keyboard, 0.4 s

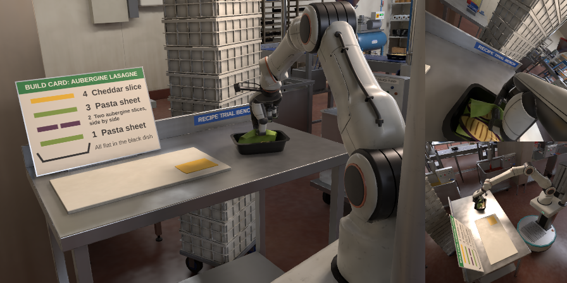R 145 441 1422, 0 100 3, -9 -3 100, 0, tips 24 53 154, 27 76 156, 9 63 89, -15 60 80, -31 60 72. Camera 1387, -1 31 95, 100 5 0

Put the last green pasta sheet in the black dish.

> d2 f9 s19 k8 l1 index 0 0 1
